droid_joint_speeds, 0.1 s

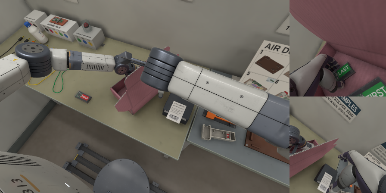R joints 98 45 -99 125 55 -79 86, 505 -125 304, 0 0 -100, 100 0 0, 96, tips 15 -12 123, 21 106 124, 4 106 125, -13 107 122, -28 104 102. L joints 66 20 -103 64 81 -25 -4, 618 32 19, 0 0 -100, -63 78 0, 40, tips 16 -17 125, 21 -73 125, 4 -72 125, -13 -71 122, -27 -68 109. Torso joints 866. Base. Camera 229 -204 734, 39 26 -88, 43 -90 -7

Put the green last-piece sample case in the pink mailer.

[-0.03, 0.08, 0.02, -0.07, 0.02, 0.16, -0.11, 0.00, 0.000, 0.055, 0.005, 0.000, -0.055, 0.005, 0.000, -0.060, 0.000, 0.000, -0.060, 0.000, 0.000, -0.045, 0.020, 0.00, 0.00, 0.00, 0.00, 0.00, 0.00, 0.00, 0.74, -0.002, 0.045, 0.010, 0.002, -0.030, 0.004, 0.006, -0.019, -0.001, 0.000, 0.000, 0.000, 0.000, 0.000, 0.000, 0.000, 0.000, 0.000, 0.00]
